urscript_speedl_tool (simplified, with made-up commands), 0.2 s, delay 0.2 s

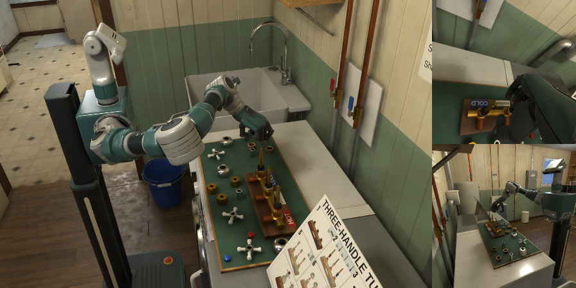R 91 690 1058, 2 100 9, 94 1 -33, 20, tips 17 22 107, 17 71 108, 6 44 74, -10 41 66, -21 39 60. Base. Camera 903, -4 55 83, 100 6 0

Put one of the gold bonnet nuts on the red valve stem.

speedl(in_tool([-0.003, -0.008, 0.000, 0.02, -0.09, -0.08]), a=5)
rq_move(202)
set_thumb([0.000, 0.000, 0.000])
set_index([0.000, 0.000, 0.000])
set_middle([0.000, 0.000, 0.000])
set_ring([0.000, 0.000, 0.000])
set_little([0.000, 0.000, 0.000])
set_base([0.000, 0.000, 0.00])
